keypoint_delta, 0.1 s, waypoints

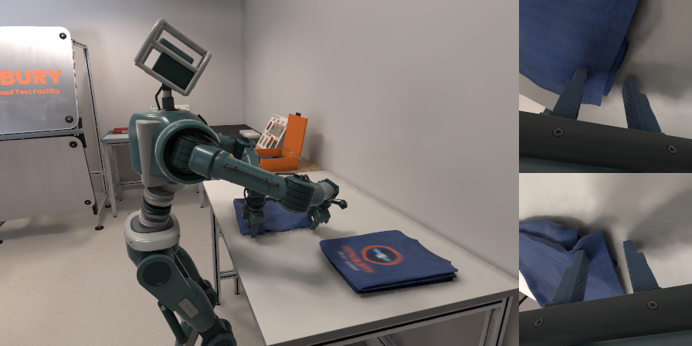R 198 550 1189, -17 82 54, 22 57 -79, 40. L -31 555 1134, -11 92 38, 26 39 -88, 40. Base. Camera 581, 0 28 96, 100 1 0

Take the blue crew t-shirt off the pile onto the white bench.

R497501509503503496501498503 L496501512504501487505512482 B500500500
